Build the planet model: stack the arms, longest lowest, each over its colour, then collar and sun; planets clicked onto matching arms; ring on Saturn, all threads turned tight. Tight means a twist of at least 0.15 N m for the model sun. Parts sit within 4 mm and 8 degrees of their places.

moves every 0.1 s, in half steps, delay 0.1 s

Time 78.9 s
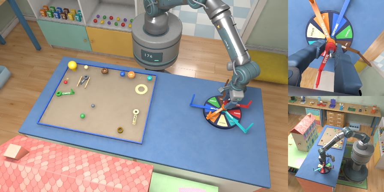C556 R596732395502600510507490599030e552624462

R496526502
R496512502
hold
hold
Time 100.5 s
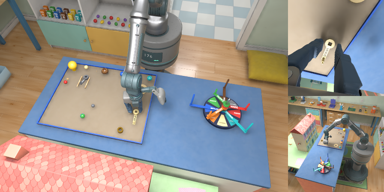C556 R484745389509600500600491501037e493617458

hold
hold
hold
R502500500
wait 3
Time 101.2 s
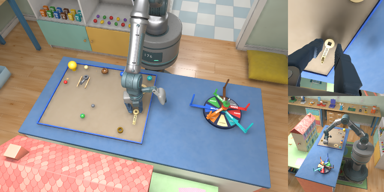C556 R485745389509600500600491501037e493617458

R500518502
R498534504
R498538504500502500500
R496528502
R498516502
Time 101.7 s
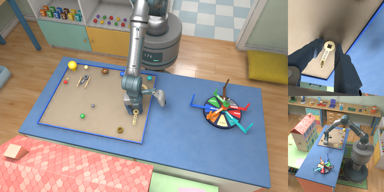C556 R484751390509600500600491500037e492620455

hold
hold
R502500500500500500486
hold
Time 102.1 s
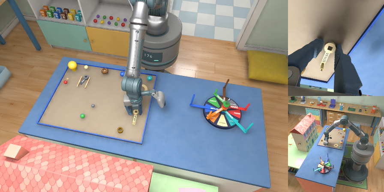C556 R484752390509600500600491500037e492620455

hold
hold
hold
hold
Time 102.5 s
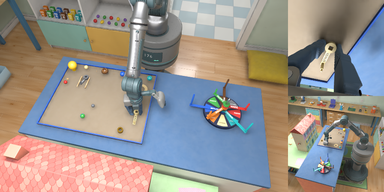C556 R484752389509600500600491500030e492620455

hold
R500502502500500500490
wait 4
R514482502
R534462503
